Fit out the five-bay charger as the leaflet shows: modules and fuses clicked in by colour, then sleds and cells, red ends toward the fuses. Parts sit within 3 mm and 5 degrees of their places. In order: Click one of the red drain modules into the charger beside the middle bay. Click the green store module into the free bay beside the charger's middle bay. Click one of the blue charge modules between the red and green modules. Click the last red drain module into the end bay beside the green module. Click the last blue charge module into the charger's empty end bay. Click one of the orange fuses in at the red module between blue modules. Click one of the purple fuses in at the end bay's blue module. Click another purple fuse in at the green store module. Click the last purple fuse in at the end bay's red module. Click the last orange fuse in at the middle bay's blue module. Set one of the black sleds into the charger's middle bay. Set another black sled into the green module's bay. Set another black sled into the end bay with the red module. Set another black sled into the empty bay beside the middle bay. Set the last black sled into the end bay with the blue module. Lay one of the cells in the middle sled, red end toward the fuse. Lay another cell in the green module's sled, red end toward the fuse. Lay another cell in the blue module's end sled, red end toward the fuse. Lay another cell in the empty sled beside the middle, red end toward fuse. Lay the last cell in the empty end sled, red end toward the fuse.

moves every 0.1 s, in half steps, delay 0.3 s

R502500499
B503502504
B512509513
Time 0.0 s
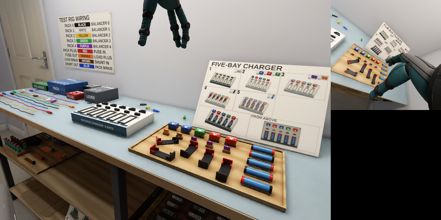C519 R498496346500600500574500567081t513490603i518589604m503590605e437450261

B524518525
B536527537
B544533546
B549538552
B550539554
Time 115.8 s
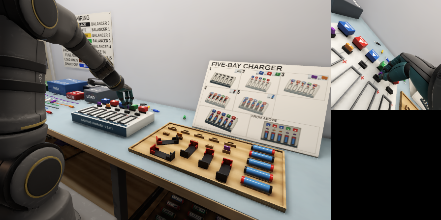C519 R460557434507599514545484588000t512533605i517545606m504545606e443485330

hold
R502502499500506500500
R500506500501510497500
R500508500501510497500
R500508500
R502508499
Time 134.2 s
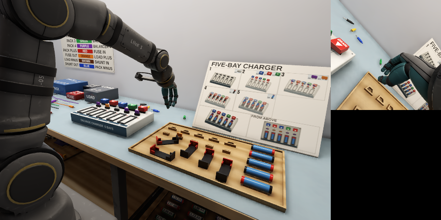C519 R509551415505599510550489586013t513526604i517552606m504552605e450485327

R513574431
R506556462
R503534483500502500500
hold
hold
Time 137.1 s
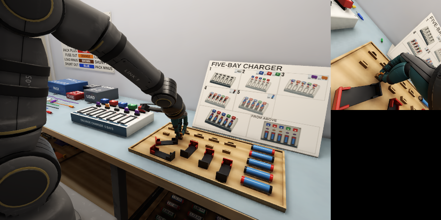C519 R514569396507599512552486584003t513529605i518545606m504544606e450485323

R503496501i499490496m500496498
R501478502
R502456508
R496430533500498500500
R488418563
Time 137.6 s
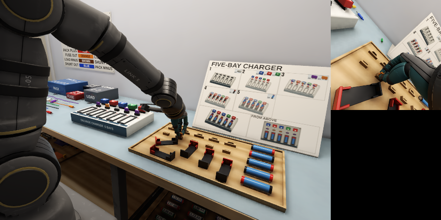C519 R514569396507599512552486584000t513532604i518544605m503545605e449485323

R478420597500496500500
R467434620
R454450634502496499500
R442464637
R426476631502496499500
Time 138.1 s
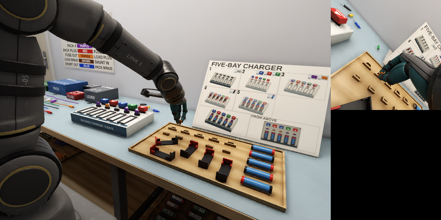C519 R512556406507599512551486585000t513532604i518545605m503545605e449485324

R411484623502496499500
R394490607502496499500
R380496591502496499500
R366498572
R356500552502496499500
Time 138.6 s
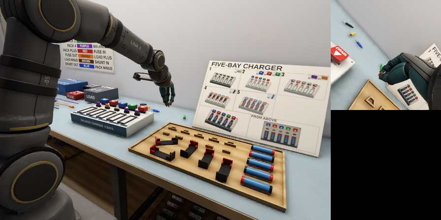C519 R500550431507599512548486586000t513532604i518545605m503545605e450488335

R350500530502496499500i498488495m501495498
R348500511
R349508495503496501500
R355518486503496501500
R382534481
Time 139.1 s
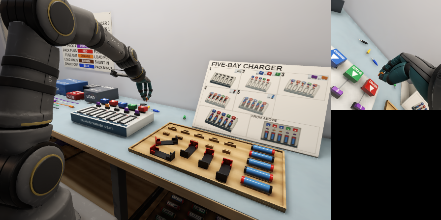C519 R473550443508599513546485588000t513532604i517545606m504545605e443488338

R414544484500498500500
R452538488500498500500
R477524493
R492510497
hold
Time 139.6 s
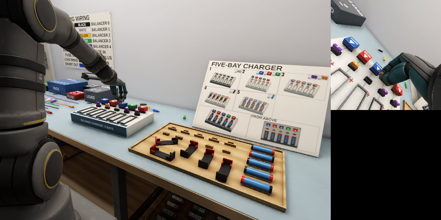C519 R449555441508599515544484588000t513532604i516545606m504545605e438487336

hold
hold
R502502499501502502500
R502506499502504504500
R502508499
R502508499t501514495m500496499
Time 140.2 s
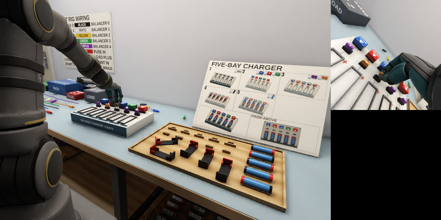C519 R447557440507599515543484589000t513532604i516545606m504545605e438487336

R502508499
R502508499
R502508499
R502510499
hold
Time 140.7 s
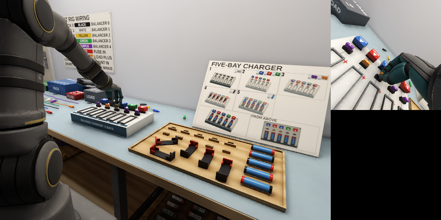C519 R447558440506599515545484588000t512532604i516544605m504545605e438487336

hold
hold
R502512499t502519492i501485493m500494497
R502516499t505531483i500477487m500490494
R502524499t507538474i500471481m501486492
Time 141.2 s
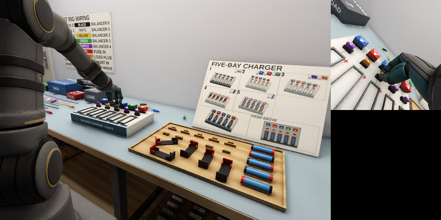C519 R447559440506599516545483588000t512532604i516544605m504545605e438487336

R504528498t507538474m501487492
R504532498t507538474i498471481
R504536498
R503536501t507538474m502486492
R502532499
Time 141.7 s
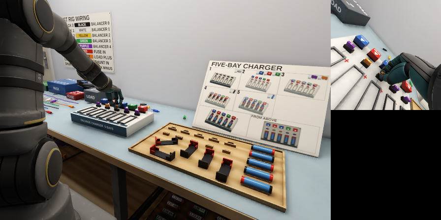C519 R447560440506598516545483588000t512534603i517544605m502545605e437487337

R503520501
R503510501
R503508501
hold
hold
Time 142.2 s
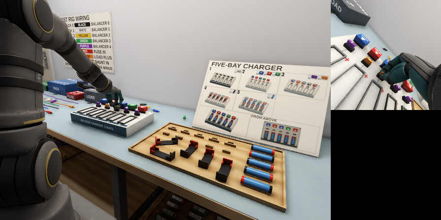C519 R447561440506598517545482588000t512534603i518544605m503545604e437487337

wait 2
R503506501t503522490i498484493m501492497
R503502501t500501500i500499500m500499500
Rt500499500i500501500m500501500
Rt500499499i499501499m500502499
Rt500499499i499502499m500502499
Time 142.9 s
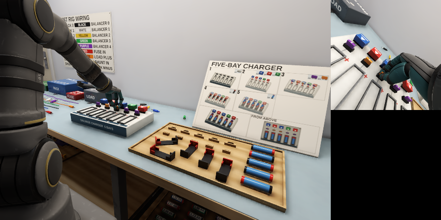C519 R447560440506599516545483588000t513533604i519545606m503545605e438487337

R502498499t500498500i499503500m500503500
R502484499t500495501i500507500m500505501
R502470499498500501500t500494501
R503466501491500504500t500497501i500503500m501503500
R504474503483502506500m501501500
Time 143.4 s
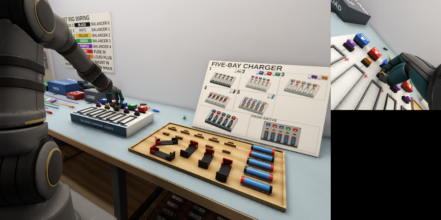C519 R447560440506599515545484588007t512529604i518549606m502549605e438487337

R504484503483502506500
hold
R500498500
hold
hold
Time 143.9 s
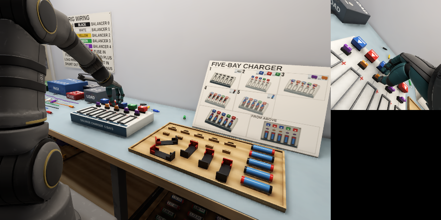C519 R447556440504600507546492588013t512526605i518552606m503552605e438488337

hold
R518482496t500495500i500505500m500505500
R539466492498500501500t500490500i500511500m500511500
R576460483t500485500i500516500m500516500
R610468476t500482500i500518500m500518500
R636480465498500501500t500481500i500519500m500518500
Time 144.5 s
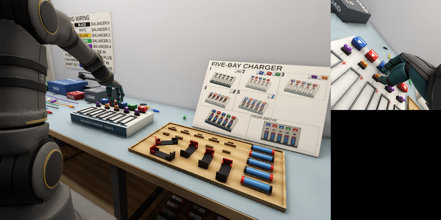C519 R449554440504600506546493588021t512522605i518556606m503556605e439487337

R648488457t500480500i500518500m500518500
R651494449498502501500t501483499i500516499m500516500
R649496441498502501500
R646500434
R643500424498502501500
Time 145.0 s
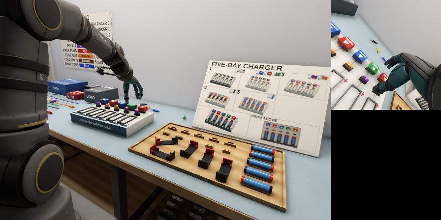C519 R473550433503600505546494588076t512495605i518585606m503583606e443486332

R637500416
R634500409498502501500
R626500401
R619500393498500501500
R612498386498500501500
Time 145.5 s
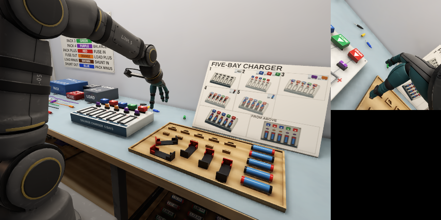C519 R499550419502600504548495588081t513490604i518587605m503588605e448486329

R605498378
R596500373498502501500
R589502368
R581506363496502502500
R572510359
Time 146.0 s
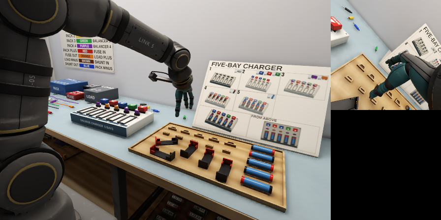C519 R521550397501600503548497587081t513490603i518587605m503588605e450485325

R563516354
R556524353
R548540357496500500500
R539554365
R528568393496502502500
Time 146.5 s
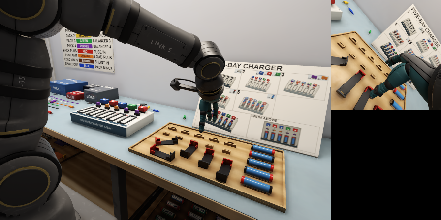C519 R534552370500600502549498587081t513490603i518587605m503588605e452485321

R519570424498502501500
R511554459
R505532482
R502514495
hold
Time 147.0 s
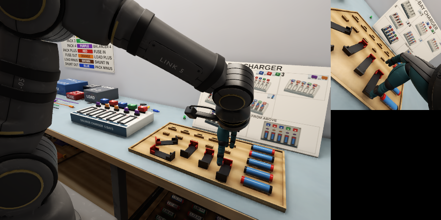C519 R540563350500600500550500587081t513490603i518587605m503588605e458486321

hold
hold
R500508500
R500514500
R500522500
R501524502
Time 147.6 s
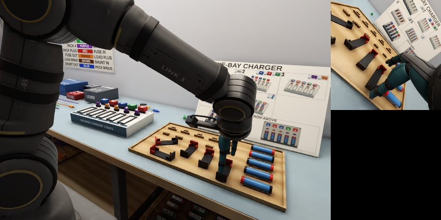C519 R540565349500600500550500587081t513490603i518587605m503588605e458487321

R501522502
R501518502
hold
hold
hold
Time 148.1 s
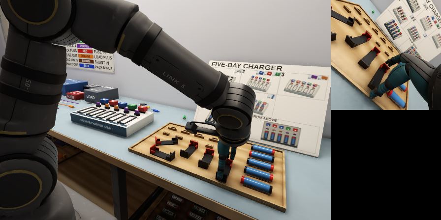C519 R540569350500600500550500587081t513490603i518587605m503588605e460487322

hold
Rt500506501i500498500m500498500
Rt500508501i500492500m500492500
Rt500508501i500491500m500489500
Rt499506500m500496500
Rt499500500i500506499m500496500
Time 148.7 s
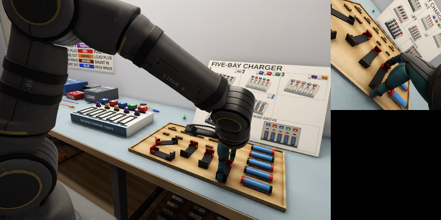C519 R540570350500600500550500587077t513495604i518584606m503586605e460487322

Rt500507501i500498501m500499500
Rt501513502i500492502m500496500
Rt501520502i500487502m500495500
R500496500i500489501m500494500
R500478500t500517501m500493500
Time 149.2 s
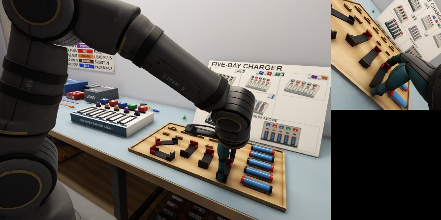C519 R540570350500600500550500587071t513498604i518581606m503581605e460487322

R499454503
R489426523
R474408548
R454412580
R440426605500498500500
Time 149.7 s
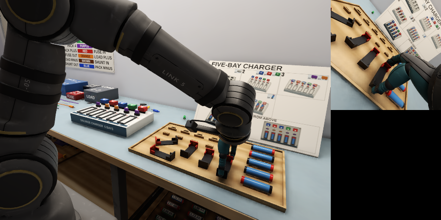C519 R540565350500600500550500587069t513499605i518581606m503581605e458486321

R425448621
R416464625
R407478625500498500500
R402486623
R396492621
